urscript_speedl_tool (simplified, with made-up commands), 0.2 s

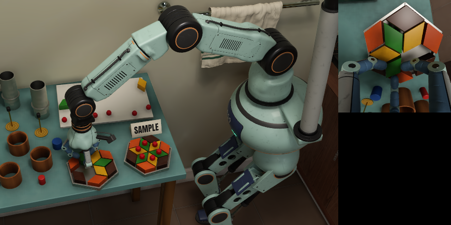R -180 1216 996, 0 100 0, -62 0 -78, 31, tips 0 -26 133, 19 11 133, -20 11 133. Base. Camera 1248, 5 70 71, 100 -8 0

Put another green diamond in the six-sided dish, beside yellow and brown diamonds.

speedl(in_tool([0.001, -0.001, 0.015, 0.00, 0.00, 0.00]), a=5)
rq_move(226)
set_thumb([0.000, 0.000, 0.000])
set_index([0.000, 0.000, 0.000])
set_middle([0.000, 0.000, 0.000])
set_base([0.000, 0.000, 0.00])
